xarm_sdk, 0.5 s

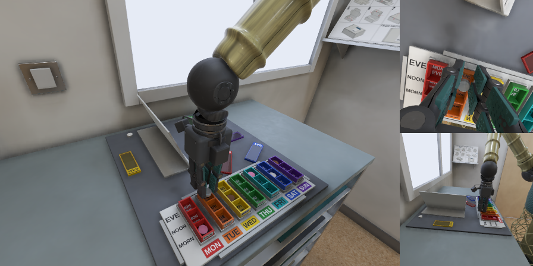R 628 -28 65, 0 1 -100, -31 -95 -1, 19. Base. Camera 447 229 398, 52 -67 -53, -77 -64 4
arm.set_servo_cartesian([627.9, -27.8, 65.4, -179.5, 0.0, -17.9])
arm.set_gripper_position(143)
base.move(0.0, 0.0, 0.0)

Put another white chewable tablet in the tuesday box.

arm.set_servo_cartesian([628.3, -27.7, 59.1, -179.8, 0.0, -18.1])
arm.set_gripper_position(136)
base.move(0.1, 0.0, 0.0)
